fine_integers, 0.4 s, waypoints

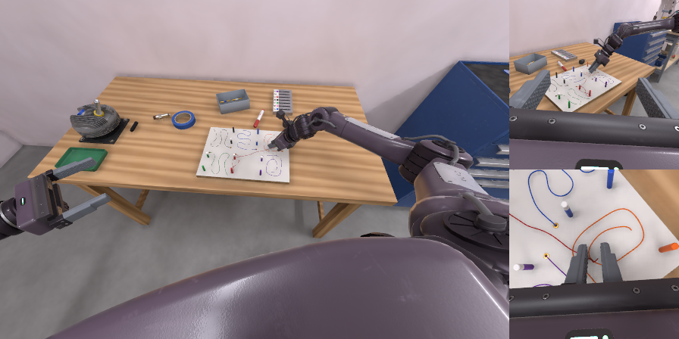R 624 -251 40, 47 34 -81, 59 -81 0, 16. L 422 259 305, 37 -93 -7, -93 -37 1, 110. Camera 122 -20 660, 53 -16 -83, -29 -96 0
62401,-25116,3980,-26824,-8730,-8641,1599,42185,25929,30462,15480,-10406,14375,11000

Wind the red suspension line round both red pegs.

62412,-25062,4397,-26818,-8731,-8657,1600,42182,25917,30465,15476,-10415,14383,11000
